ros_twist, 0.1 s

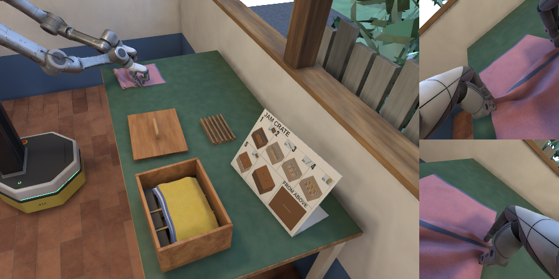R 776 -116 17, 2 -1 -100, 99 -10 2, 23, tips 12 10 134, 19 52 134, 7 47 80, -11 44 71. L 752 98 16, 2 0 -100, -100 0 -2, 0, tips 16 -36 134, 19 -52 135, 7 -49 68, -11 -47 61. Base. Camera 585 -1749 1046, 26 68 -68, 94 -34 2

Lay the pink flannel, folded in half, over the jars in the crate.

right_twist: {linear: {x: 0.000, y: 0.000, z: 0.000}, angular: {x: 0.00, y: 0.00, z: 0.00}}
right_gripper: {position: 0.008}
right_thumb: {thumb_x: 0.000, thumb_y: 0.000, thumb_z: 0.000}
right_index: {index_x: 0.000, index_y: 0.000, index_z: 0.000}
right_middle: {middle_x: 0.000, middle_y: 0.000, middle_z: 0.000}
right_ring: {ring_x: 0.000, ring_y: 0.000, ring_z: 0.000}
left_twist: {linear: {x: 0.000, y: 0.000, z: 0.000}, angular: {x: 0.00, y: 0.00, z: 0.00}}
left_gripper: {position: 0.000}
left_thumb: {thumb_x: 0.000, thumb_y: 0.000, thumb_z: 0.000}
left_index: {index_x: 0.000, index_y: 0.000, index_z: 0.000}
left_middle: {middle_x: 0.000, middle_y: 0.000, middle_z: 0.000}
left_ring: {ring_x: 0.000, ring_y: 0.000, ring_z: 0.000}
cmd_vel: {linear: {x: 0.000, y: 0.000}, angular: {z: 0.00}}
